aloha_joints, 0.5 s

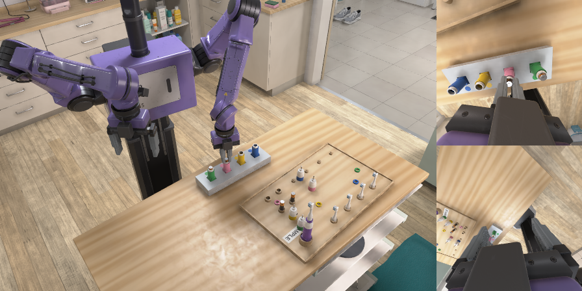R joints 152 28 46 94 109 104 -137, 475 -159 366, 0 0 -100, -57 -82 0, 94. L joints 148 16 22 132 -41 -38 52, 367 164 96, 0 0 -100, -26 -97 0, 13. Torso joints 787. Base. Camera 1244 -270 1004, -69 32 -65, 46 89 -5
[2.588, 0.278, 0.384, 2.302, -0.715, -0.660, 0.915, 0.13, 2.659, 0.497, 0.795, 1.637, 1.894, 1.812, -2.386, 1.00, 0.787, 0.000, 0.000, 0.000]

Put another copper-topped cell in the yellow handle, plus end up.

[2.630, 0.318, 0.396, 2.302, -0.670, -0.728, 0.901, 0.29, 2.660, 0.497, 0.796, 1.638, 1.894, 1.812, -2.385, 1.00, 0.787, 0.000, 0.000, 0.000]
